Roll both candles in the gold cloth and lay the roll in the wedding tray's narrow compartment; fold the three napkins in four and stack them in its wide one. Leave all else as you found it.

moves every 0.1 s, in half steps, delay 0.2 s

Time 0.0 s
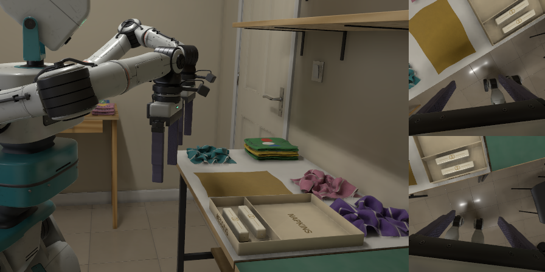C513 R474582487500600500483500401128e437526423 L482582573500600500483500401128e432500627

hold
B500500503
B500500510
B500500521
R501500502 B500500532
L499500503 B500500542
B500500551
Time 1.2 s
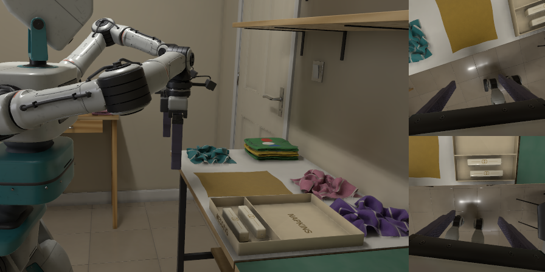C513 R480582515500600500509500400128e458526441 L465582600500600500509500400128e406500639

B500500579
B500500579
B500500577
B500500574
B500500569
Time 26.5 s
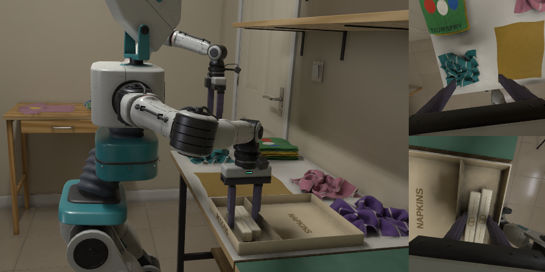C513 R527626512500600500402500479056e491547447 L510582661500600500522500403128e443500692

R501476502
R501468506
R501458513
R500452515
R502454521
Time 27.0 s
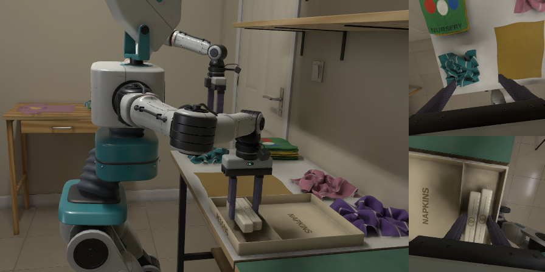C513 R527618513500600500402500478056e491545447 L510582661500600500522500403128e443500692

R503466542
R505476566
R505482576e564480553
R504484579e561480554
R505490581
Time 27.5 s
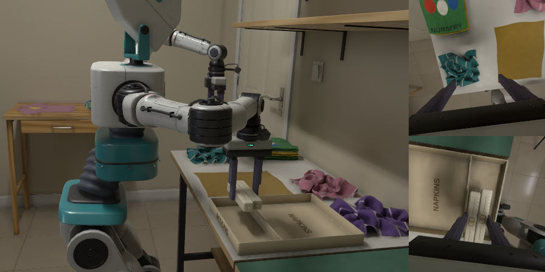C513 R528610524500600500402500478056e499543452 L510582661500600500522500403128e443500692

R504500585
R503506586
R501506587
R503504586
R503504586
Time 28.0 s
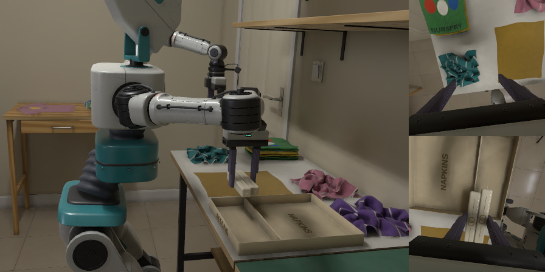C513 R529609549500600500402500478056e519540475 L510582661500600500522500403128e443501691

R503504586
R503504588
R503504588
R503504586
R503504586
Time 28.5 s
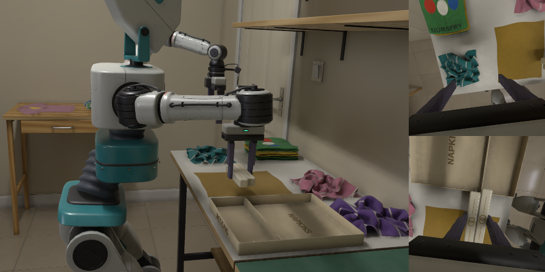C513 R529611573500600499402499478056e528540498 L510582661500600500522500403128e443501691

R504506583
R502512569e503500566
R502518554
R501520548
R500522546
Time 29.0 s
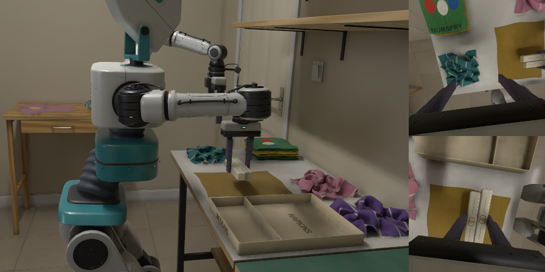C513 R530613592500600500402500478056e529541516 L510582661500600500522500403128e443500692

R501520548
R499520544
R499512527
hold
hold
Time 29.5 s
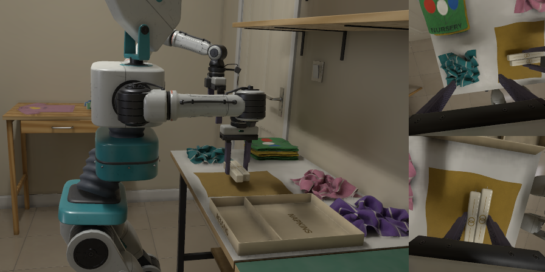C513 R530619604500600500402500478056e528544528 L510582661500600500522500403128e443500692

hold
hold
hold
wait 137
R501510497
R503520497500502500500
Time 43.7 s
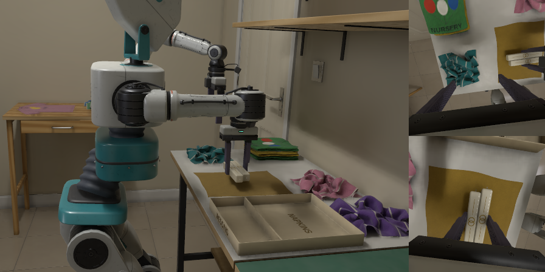C513 R530620604500600500402500478056e528545529 L510582661500600500522500403128e443500692

R504524494
R504522494
R501516497
R500510500
R500506500
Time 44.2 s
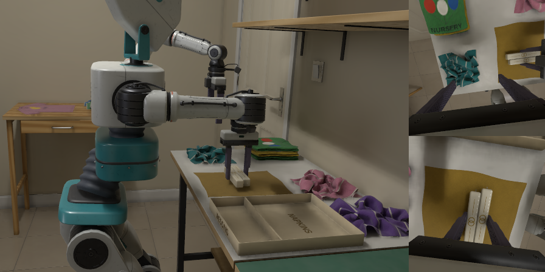C513 R531624603500600500402500479056e528547528 L510582661500600500522500403128e443500692

R500506500
R500504500
hold
hold
hold
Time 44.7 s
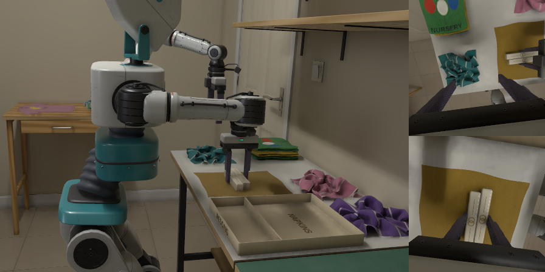C513 R531627603500600500402500479056e528548528 L510582661500600500522500403128e443500692

hold
hold
R500498500500500500510
hold
R500498500500500500516
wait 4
R498500501
R498496501
R498476501
R500454500
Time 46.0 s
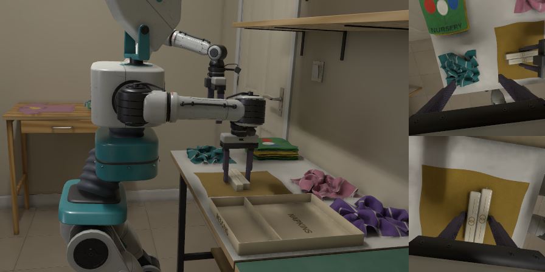C513 R530626603500600500402500479072e528548529 L510582661500600500522500403128e443500692

R499444498
R500446500
R500466500
hold
hold
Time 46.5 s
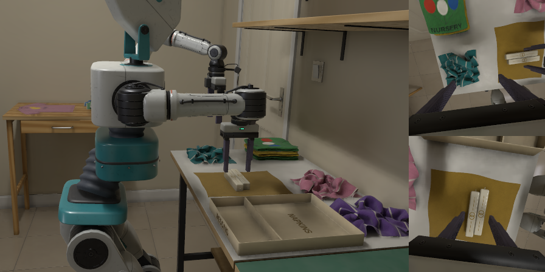C513 R530614603500600500402500479072e528542528 L510582661500600500522500403128e443500692

hold
R495498489499488498497
R490494478499474498493
R489492474500470496500
R487494475500470496496
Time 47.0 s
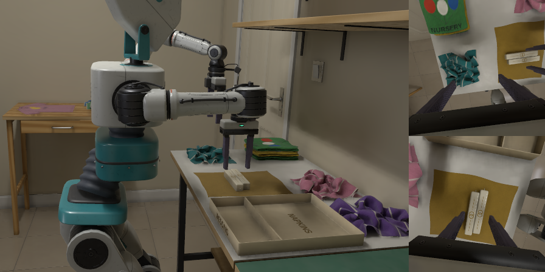C513 R529614601501600500404501473072e528542527 L510582661500600500522500403128e443500692

R487494475498468496500
R487494475498468496496
R487492475498470496500
R487492475499470498497
R489492474499470498500
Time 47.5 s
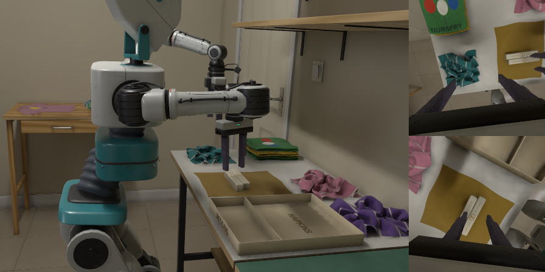C513 R526612594505600501418505444057e529540519 L510582661500600500522500403128e443500692

R489494474498470496496
R488494477498470496500
R486494478498470496500
R484502479498470494500
R482510479495468493496
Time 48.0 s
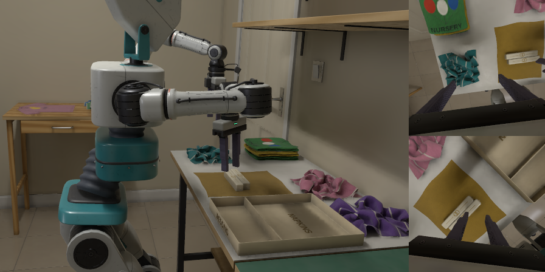C513 R523610588508600502435506424050e529538513 L510582661500600500522500403128e443500692

R479514481495468493500
R479514481495468493500
R480514480495468493500
R480516480495468493495
R479516483495468493500
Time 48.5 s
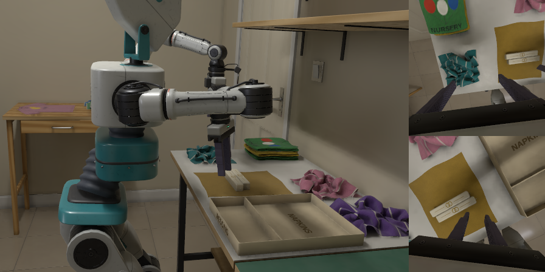C513 R517613582514599501464506407046e529538510 L510582661500600500522500403128e443500692

R479514483495468493500
R479514483495468493500
R479514483497468493496e498494496
R479514483497468493500
R479514483495468493500
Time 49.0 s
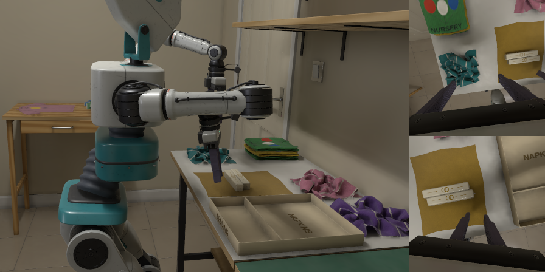C513 R512617578520598502491504400037e529539508 L510582661500600500522500403128e443500692

R479514483495468493500
R480512485495470493500
R489508490497482497500
R496502495500494500497
R499500498500500500497
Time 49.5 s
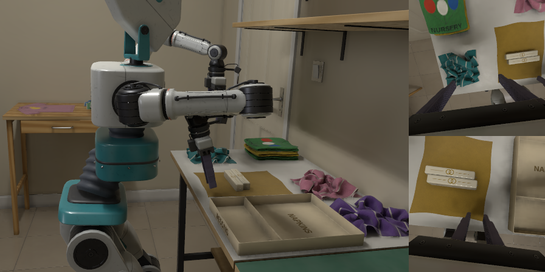C513 R507620573525597505520500402037e529538508 L510582661500600500522500403128e443500692

R500500500500502500497
R501500502500502500497
hold
hold
hold
hold
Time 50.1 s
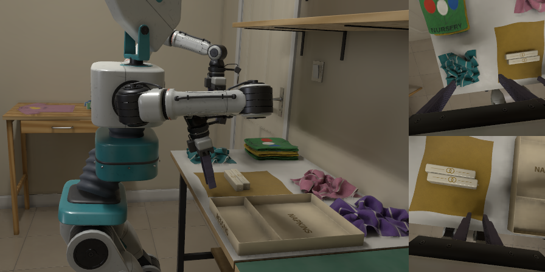C513 R507620573525597505520500402034e529538508 L510582661500600500522500403128e443500692

L498500505500498500500
L496498511500496500500
L493496518501494497500
L491494524501490497500
L487494530501488497500e470500506
L483494536501486497500e464500507
L478494540500482496500e457506512
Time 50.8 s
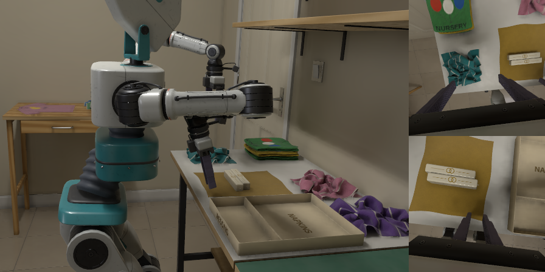C513 R507620573525597505521500402034e529538508 L508581665501600500527500404128e439501693

L474496542498480496500e454512515
L472498541498480496500e452518514
L469502540497480497500e450522515
L468506536494478496500e448528516
L468510531494478496500e449534518
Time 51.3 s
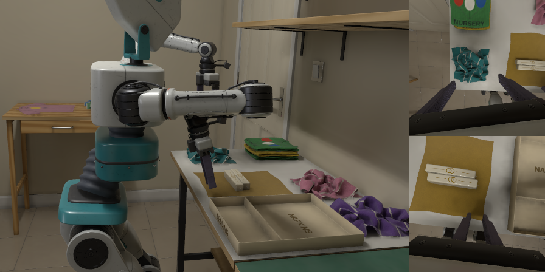C513 R507620573525597505520500402034e529538508 L502580675505600500543498410128e427504697

L468514522492480497500e453540516
L470520515490482498500e454546515
L472526506488482497500
L478528494486484497500
L485530485486488497500e480560515
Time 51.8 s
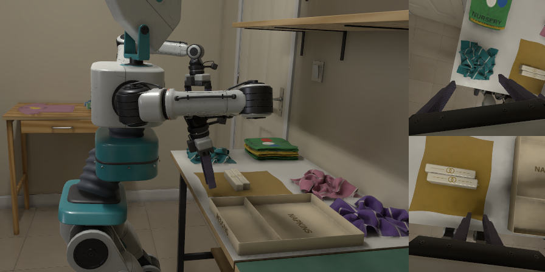C513 R507620573525597505520500402034e529538508 L494583683509599494559489420128e414515701

L491532474487492499500e487566516
L497532464487496499500e498570516
L504530455486500497500e508570514
L508528444486504497500e521568513
L512524438488508498500
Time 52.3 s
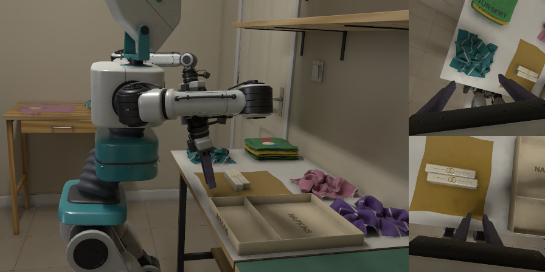C513 R507620573525597505520500402034e529538508 L490592677513597481566477429128e408532706

L517520434491510500500e544562511
L518514431493512499500e552554508
L519508428497516497500e559536505
L518504431501518497500e566528502
L515500435504518498500e567520499
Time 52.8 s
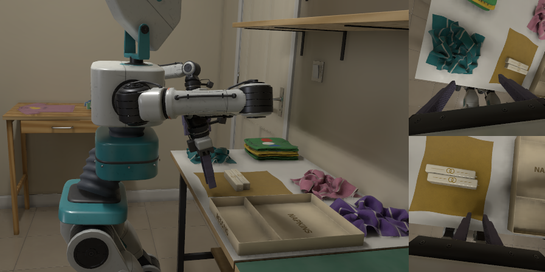C513 R507620573525597505520500402034e529538508 L494598658513595470559469426128e421551709

L512500438506518498500e567510495
L510498443509518496500e567498493
L509496450511518495500e564490492
L507496456513518494500e560486492
L506496465515518495500e557478491
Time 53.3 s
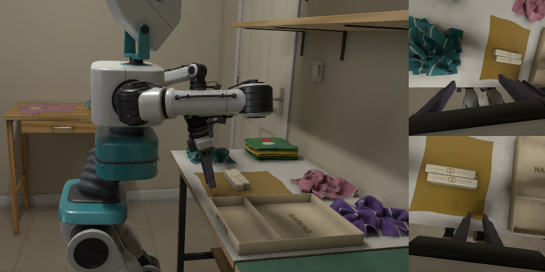C513 R507620573525597505520500402034e529538508 L498598643510596473546472416128e436553708

L503496472515516495500e553474486
Re500502500 L503494477517514495500e546470486
L504496483517512495500e543470488
L502496488515510495500e535468485
L501496493515508494500e529468485
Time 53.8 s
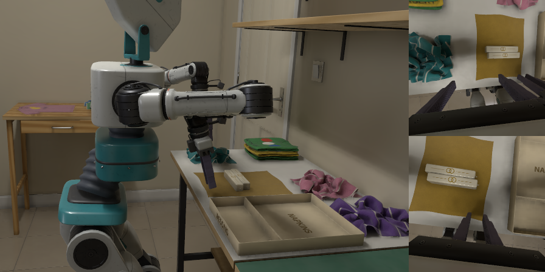C513 R507620573525597505520500402034e529538508 L499597634511598486531483407128e452547704

L503496497515508494500
L502496499514506496500e523476488
L502498499510504498500
L502498499507504497500e510482493
L500498500506504498500
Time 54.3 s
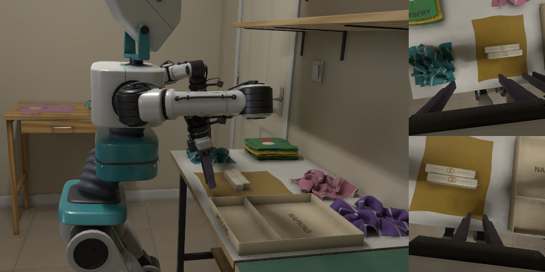C513 R507620573525597505520500402034e529538508 L500596632515599500523496403128e460540700

L500498500
hold
hold
R500502500499498503500 L499524492500500500477
R503504501498498505500 L495550483500500500460
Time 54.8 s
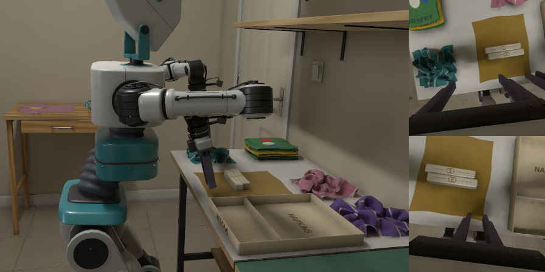C513 R507620573525597505520500402034e529538508 L500595632517598503521500402128e462537699

R505504502498500505500 L495560478500500500460
R504504505500500504500 L493558479500500500460e522520486
R503504503501500506500 L493556479500500500460
R503504503499500507500 L493556479500500500460
R503504503498500505500 L495558478500500500460
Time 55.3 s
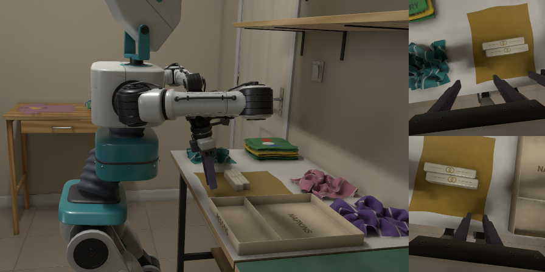C513 R507621573521598505521500402034e529539507 L499609627517599504521500402086e466542697

R503506503498500505500 L496556480500500500478
R503508501 L497540488
R502512499 L500524496
R502514499 L500518500
R503516501 L503518501
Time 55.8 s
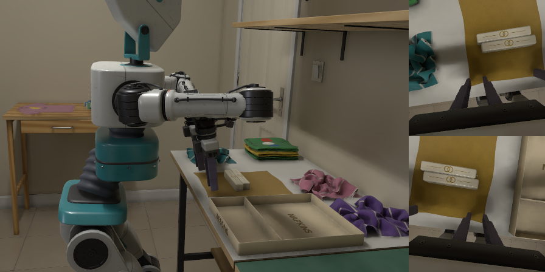C513 R508623574517599503521499402034e529541506 L498623623517599504521501402036e472550693

R503516501 L503518501
R500514500 L500518500
R500508500 L500510500
hold
hold
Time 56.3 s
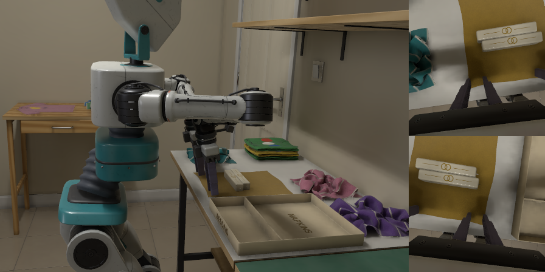C513 R509627574517599503521499402034e529543506 L498627623517599504521501402036e472553693

hold
R500500500 L500502500
R500502500 L500504500
R500504500 L500506500
L502506499
R500502500
R503504501 L501506502
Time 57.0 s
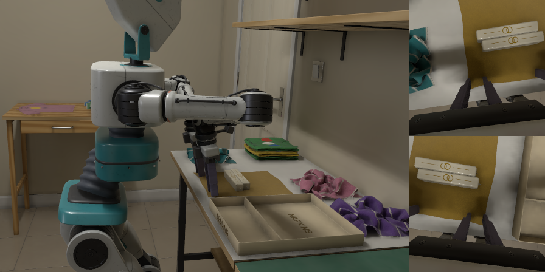C513 R509628574517598503521500402034e529543506 L498628623517598504521500402036e472553693

hold
R500504500500500500503
R500506500500500500497 L500506500500500500494
R501506502
R501504502500500500490 L501504497500500500490
R500504504500500500490
